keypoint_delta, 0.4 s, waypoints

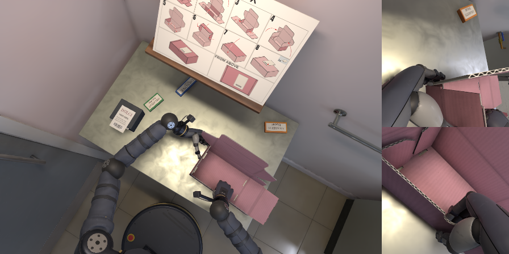R 125 1216 -41, -10 98 -19, 45 21 87, 0, tips 16 34 124, 20 47 123, 4 45 124, -12 46 120, -28 49 110. L 73 1139 141, 45 28 -85, -59 -62 -52, 96, tips 15 9 123, 21 -105 125, 4 -106 125, -13 -107 121, -28 -104 102. Base. Camera 1231, 0 98 22, 100 0 0

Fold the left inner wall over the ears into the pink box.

R499511499499498495499498495t502521492i500495498m501496498r500500500l500500500 L490490477541523511510520541t501499500i500499500m499502501r500504502l500500500
